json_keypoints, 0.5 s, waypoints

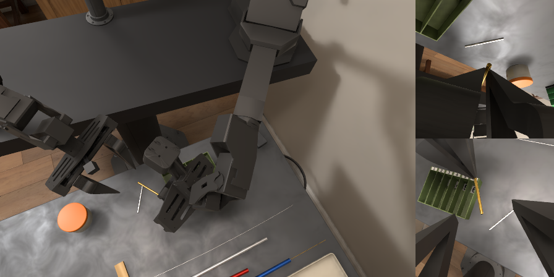R 405 -13 146, 38 45 -81, 67 -74 -10, 52. L 451 50 102, -32 -54 -78, 66 -71 22, 3. Camera 603 85 644, -41 16 -90, 32 95 3
{"right": {"points": [359.4, -67.2, 242.7, 381.3, 13.8, 149.6, 429.3, -39.3, 142.6]}, "left": {"points": [488.7, 114.6, 196.1, 458.3, 42.1, 104.7, 443.2, 58.4, 99.7]}}

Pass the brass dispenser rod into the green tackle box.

{"right": {"points": [362.0, -59.8, 226.3, 387.5, 17.0, 132.8, 427.5, -27.4, 126.5]}, "left": {"points": [488.5, 114.4, 196.2, 457.4, 43.0, 104.4, 444.1, 57.2, 100.0]}}
